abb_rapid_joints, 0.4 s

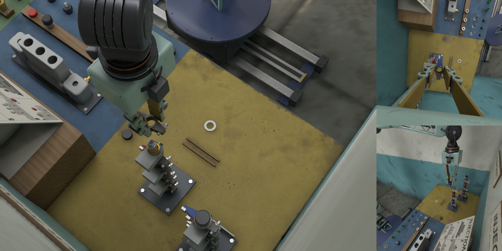R joints -31 55 50 0 75 120, 913 520 373, 0 -1 -100, -100 -1 0, 30. Torso joints 230. Camera 1136 862 1223, -28 -29 -91, -62 78 -6
MoveAbsJ [-30.6,55.4,49.6,-0.3,75.3,120.0], vmax, fine, tool0;
g_MoveTo 30.2;
Set_torso [230.3];

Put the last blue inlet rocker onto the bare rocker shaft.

MoveAbsJ [-30.6,59.6,41.2,0.0,79.2,119.9], vmax, fine, tool0;
g_MoveTo 22.6;
